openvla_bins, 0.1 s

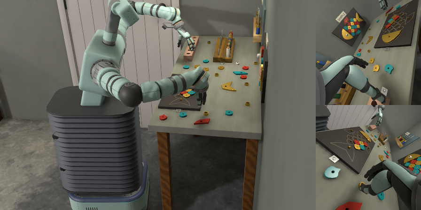R 191 -5 1662, 5 87 49, 33 -48 81, 21, tips 13 23 105, 17 56 105, 3 57 105. L 158 -332 2153, 6 86 50, -73 -30 62, 81, tips 13 10 103, 18 -89 104, 3 -90 105. Base. Camera 897, -6 -87 -50

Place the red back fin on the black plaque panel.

128 129 127 127 122 125 117 128 128 128 128 128 128 128 128 128 128 128 128 128 128 128 255 128 128 128 128 128 128 128 128 128 128 128 128
